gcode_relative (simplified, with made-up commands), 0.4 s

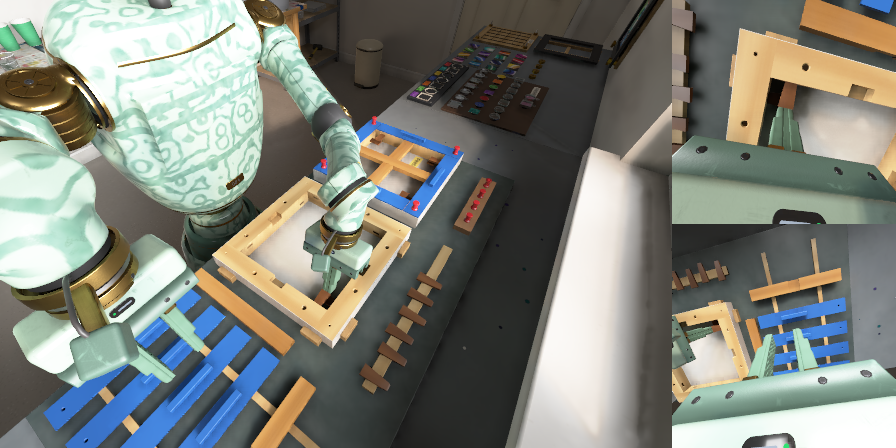R 528 -360 235, 21 -1 -98, 0 -100 1, 26. L 550 -118 47, 1 -25 -97, -100 0 -1, 0. Base. Camera 720 -351 562, -36 54 -76, 82 57 1

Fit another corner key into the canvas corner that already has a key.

T1 G91 G1 X0.0 Y0.3 Z0.1
T2 G91 G1 X-0.5 Y-2.5 Z0.8
